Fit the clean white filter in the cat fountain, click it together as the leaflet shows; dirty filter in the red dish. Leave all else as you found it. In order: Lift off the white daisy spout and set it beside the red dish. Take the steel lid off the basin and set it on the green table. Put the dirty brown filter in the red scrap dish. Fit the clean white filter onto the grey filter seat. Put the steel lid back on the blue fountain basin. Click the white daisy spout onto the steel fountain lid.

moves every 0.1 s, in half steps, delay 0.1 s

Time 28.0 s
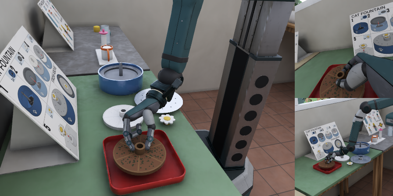C531 R498606363511559420401500487012t515528624i515565625m507545563e538494435

R499524503
hold
R500502500
hold
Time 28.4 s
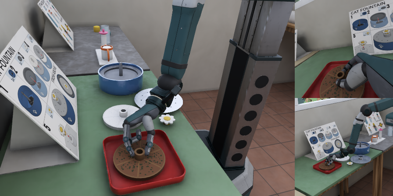C531 R497610363511559420401500487012t515528624i515565625m507545563e538499436

hold
Rt500507498i501493498
Rt499500500i500499500
Rt500498500i500502500
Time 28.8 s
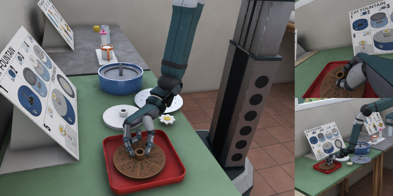C531 R498610363511559420401500487012t515527624i515565625m507545563e538499436

R499496503t500499500i500501500
R497482508t501498500i500503500
R497466520500502500500t501500500i500501500
R491458549500506500500t500493500i500507500m500499504
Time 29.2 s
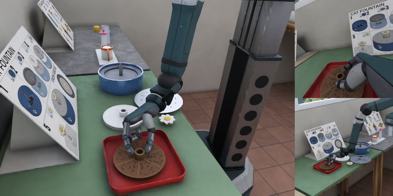C531 R497608364510559420401500487016t515525624i515568625m507545563e538498436

R484464580502510499500i500507500m500499506
R479476600502514499500m500500506
R480486607502516499500m500500506
R479492609502516499500m500500505
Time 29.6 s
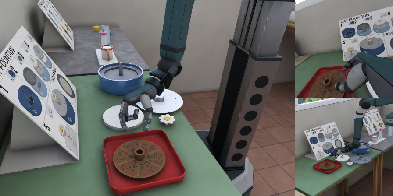C531 R494601381504560420400500495025t515519624i515575625m507544569e532486438

R478494610501518502500m500499504
R477496613501518502500
R477498613502520499500
R478500610502520499500m500500501
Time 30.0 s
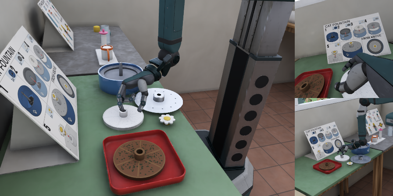C531 R489600404494561421400500508025t515519624i515575625m507543573e524483446

R477500606500520500500
R481500586500518500500
R486500561500512500500
R492500533
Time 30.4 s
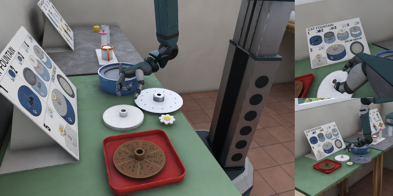C531 R485600423484561423402500521026t515519624i515575625m507543574e516482455

R497500513500502500500
hold
R500500500500500500500
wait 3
R496512484500498500500
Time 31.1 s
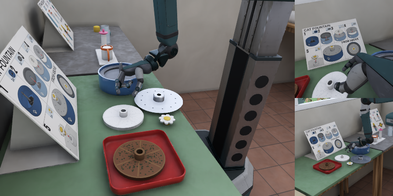C531 R484600426482561423403500523026t515519624i515575625m507543574e515482457

R494524467500494500500
R495538451500492500500
R495542446500490500500t500505500i500495500
R496540457
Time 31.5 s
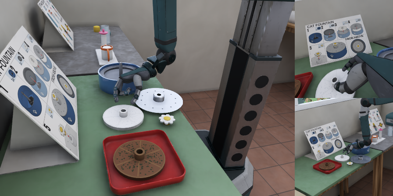C531 R484606418485561422402500518025t515519624i515575625m507543574e517487455

R495532473500496500500
R496520488t500504500i500495500
hold
R501500502t500503500i500495500
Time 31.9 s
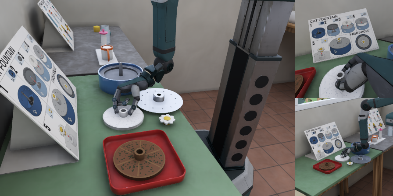C531 R483611413488561422401500516017t515524624i515569625m507543574e520493453

Rt500504500i500495500
Rt500504500i500495500
Rt500501500i500498500
R500500500t501507498i501492497m500500498
Rt501513496i502487495m500500497
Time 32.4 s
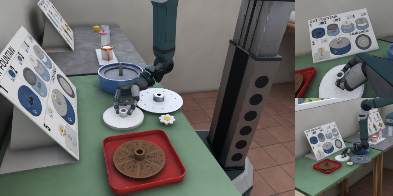C531 R483611413488561422401500516013t515526625i515566626m507543574e519493453

R500496500t501515496i502485495m500500497
R498480501t501516496m500500497
R496458505m500500497
R483434520500506500500m500500497
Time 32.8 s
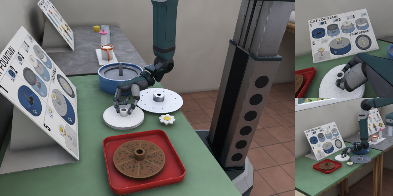C531 R483610413488561422401500516012t515527624i515564625m507543571e519492453

R468422539500510500500m500500497
R458418555500514500500
R457422569500518500500m500500497
R464430583498520501500
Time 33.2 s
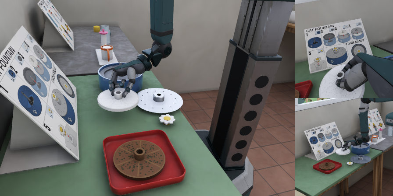C531 R477595421483562423402500522011t515527624i515564625m507544567e515477457

R474440594500520500500m500500497
R486450601500522500500
R496460607500522500500
R510474612500522500500m500501499
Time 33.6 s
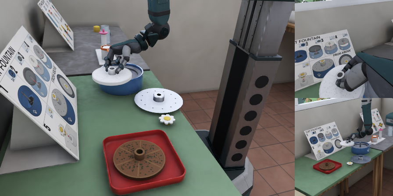C531 R471582439472561426407500536011t515527624i515564625m507544564e510464468

R520484613500522500500
R525496611500524500500
R523508603500522500500
R516518579501518502500
